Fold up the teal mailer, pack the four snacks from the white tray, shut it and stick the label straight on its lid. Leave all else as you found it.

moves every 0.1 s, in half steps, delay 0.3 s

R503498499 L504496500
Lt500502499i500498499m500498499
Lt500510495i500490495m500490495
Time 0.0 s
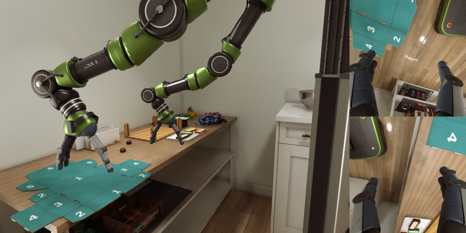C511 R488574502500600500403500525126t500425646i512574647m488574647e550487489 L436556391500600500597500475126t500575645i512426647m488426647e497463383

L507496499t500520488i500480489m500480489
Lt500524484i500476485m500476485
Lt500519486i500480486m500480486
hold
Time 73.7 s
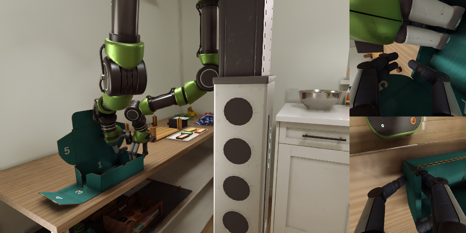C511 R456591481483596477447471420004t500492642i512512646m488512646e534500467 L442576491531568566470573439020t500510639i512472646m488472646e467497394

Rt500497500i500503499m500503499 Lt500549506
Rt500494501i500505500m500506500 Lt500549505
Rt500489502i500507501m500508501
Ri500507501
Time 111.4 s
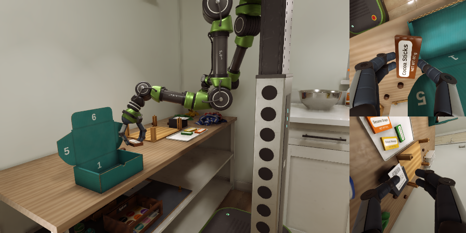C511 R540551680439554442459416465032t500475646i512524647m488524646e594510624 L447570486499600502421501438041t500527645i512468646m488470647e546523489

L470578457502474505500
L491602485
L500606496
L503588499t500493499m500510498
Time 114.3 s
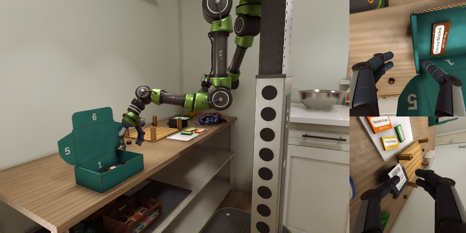C511 R540551680439554442459416465032t500475646i512524647m488524646e594510624 L452573500493599507424499435060t500539645i512462647m488462647e553522487

L567502624503538499500
L567502624503538499500
L566502623503538499500
L566502621501536498500
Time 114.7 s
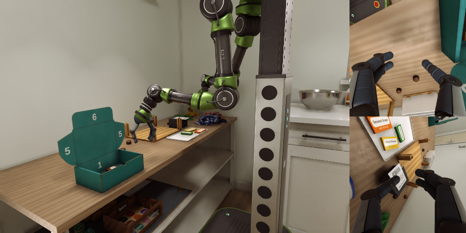C511 R540551680439554442459416465032t500475646i512524647m488524646e594510624 L461574517494599508413499450060t500539645i512462647m488462647e557522483

R501498498 L567502624501536498500
L567502624503536499500
L567502625503536499500
L566502623503536499500
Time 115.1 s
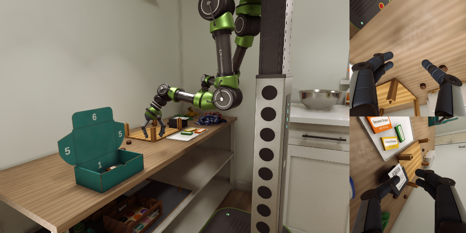C511 R540551680439554442459416465032t500475646i512524647m488524646e594510624 L472574538497600509405500469060t500539645i512462647m488462647e555522480

L567502624503536499500
L567502624503538499500
L567502624503538499500
L566502623501536498500
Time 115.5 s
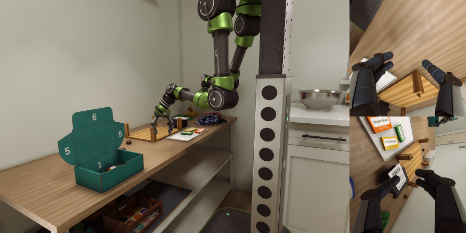C511 R540551680439554442459416465032t500475646i512524647m488524646e594510624 L483574558498600510401500489060t500539645i512462647m488462647e549522484

L566500623501536498500
L566500623500536500500
L567500624502536501500
L568500622503536499500
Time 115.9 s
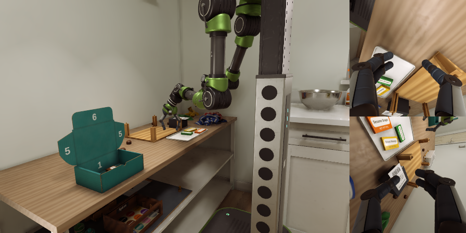C511 R540551680439554442459416465032t500475646i512524647m488524646e594510624 L496575581501600510401500513060t500539645i512462647m488462647e544523493

L566500621503536499500
L566498621501536498500
L566498621501536498500
L566498621501536498500
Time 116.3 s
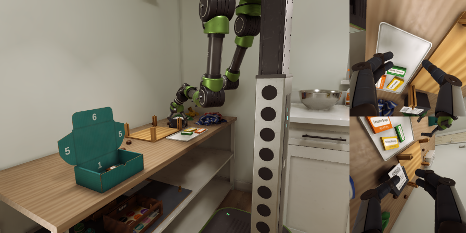C511 R540551680439554442459416465032t500475646i512524647m488524646e594510624 L507575602503600509405500533060t500539645i512462647m488462647e542521506

L566500621503536499500
L568500622502538501500
L566500621502536501500
L562498615502534501500
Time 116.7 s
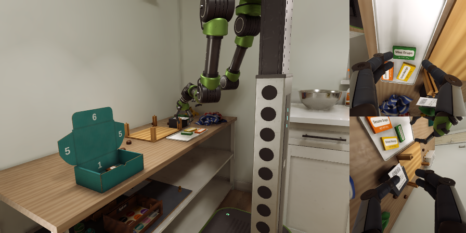C511 R540551680439554442459416465032t500475646i512524647m488524646e594510624 L518576622505600508414501551060t500539645i512462647m488462647e542516522

L546498582503524499500
hold
hold
hold
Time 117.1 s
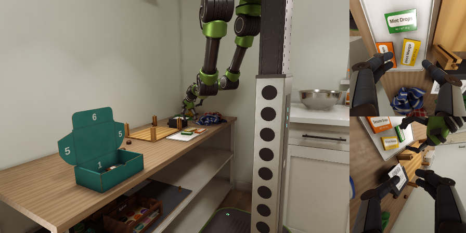C511 R540551680439554442459416465032t500475646i512524647m488524646e594510624 L528576639506600507425500566060t500539645i512462647m488462647e543508539

hold
L499498497500500500500
L501498498
L499516497t500497500i500502500m500502500
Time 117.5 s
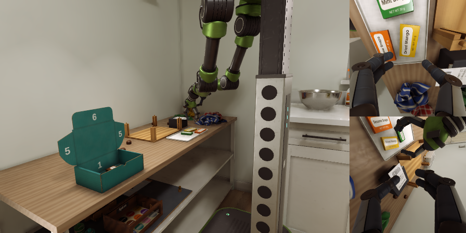C511 R540551680439554442459416465032t500475646i512524647m488524646e594511624 L530576643507599508427500568060t500539645i512462647m488462647e543507540

L495548491500502500500t500494499i500505499m500505499
L494574489t500498500i500502500m500502500
L496584490t500501500
L499576493
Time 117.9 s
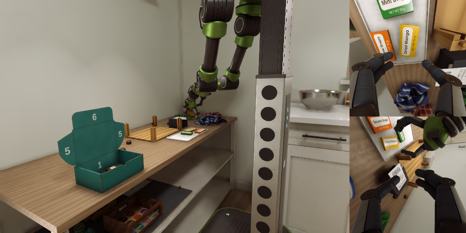C511 R540551680439554442459416465032t500475646i512524647m488524646e594510624 L529578643507599507427500569056t500537645i512463647m488463647e543507541

L500562496i500499500
L502542496
hold
L502508496
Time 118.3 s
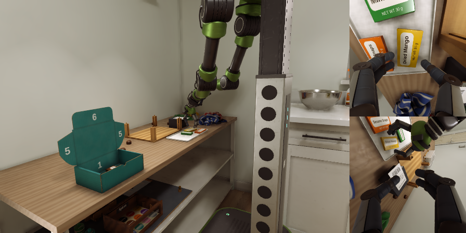C511 R540551680439554442459416465032t500475646i512524647m488524646e594511624 L529592642507599507428500569056t500537645i512464647m488464647e543504545

hold
Lt500495501i500505501m500505500
Lt500495500
Lt500495500m500505500
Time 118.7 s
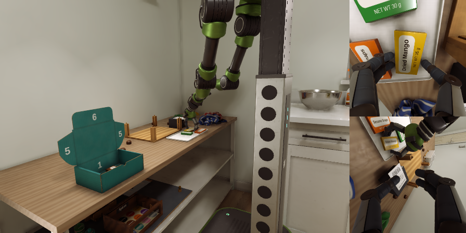C511 R540551680439554442459416465032t500475646i512524647m488524646e594510624 L529594642507599507428500569057t500538645i512464646m488464647e542503547

Lt500496500m500504500
Lt500500499m500501500
Lt500499500i500500501
Lt500496499i500503500m500504499
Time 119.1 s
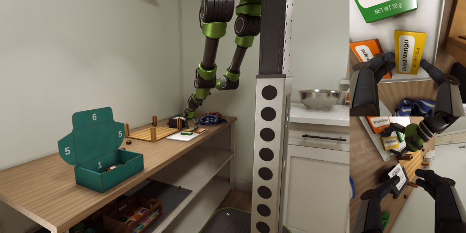C511 R540551680439554442459416465032t500475646i512524647m488524646e594510624 L529594642508599507428501569051t500534646i512464646m488467647e542503547

Lt500492499i500505500m500506499
Lt500490498i500508499m500508498
hold
L500496496m500510498
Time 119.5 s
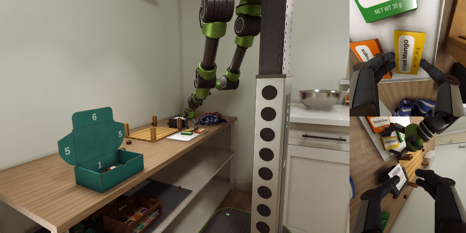C511 R540551680439554442459416465032t500475646i512524647m488524646e594510624 L529594642508599507428501569050t500532645i512464646m488467647e542503547

L500486496
L499456497
L501412498
L502400496
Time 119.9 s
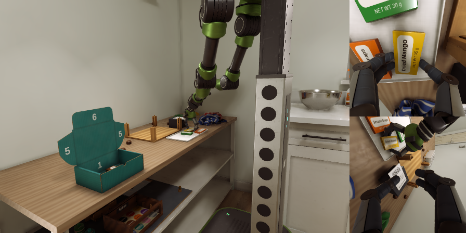C511 R540551680439554442459416465032t500475646i512524647m488524646e594510624 L529594642508599507428501569047t500531645i512466646m488467647e542503546

L502426494
hold
hold
hold
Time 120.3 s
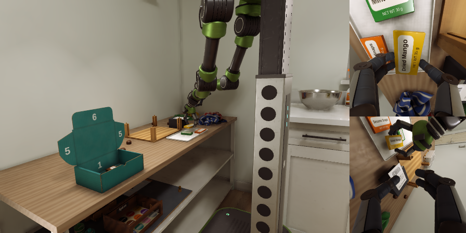C511 R540551680439554442459416465032t500475646i512524647m488524646e594511624 L529582642507599508428500569047t500531645i512466646m488467647e543508540

hold
L484486456499492502500
L469474413498486504500
L457468376496480505500
